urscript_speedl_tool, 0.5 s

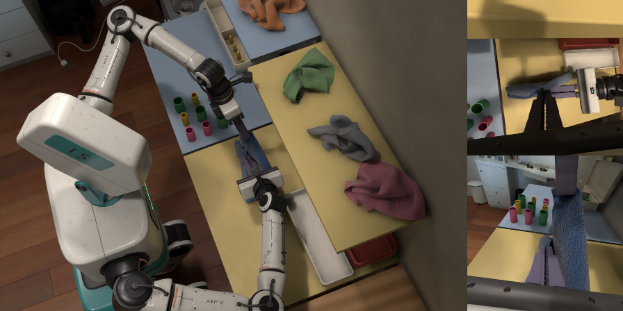R -78 1432 737, -30 52 80, 94 0 35, 4. L -78 1307 762, 29 94 -19, 35 -29 -89, 4. Base. Camera 1515, -8 88 47, 100 9 0

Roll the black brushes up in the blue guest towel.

speedl(in_tool([-0.026, 0.014, 0.011, 0.01, 0.11, 0.00]), a=5) # right
rq_move(245) # right
speedl(in_tool([-0.003, 0.000, 0.000, -0.01, -0.02, -0.01]), a=5) # left
rq_move(255) # left
set_base([0.000, 0.000, 0.000])
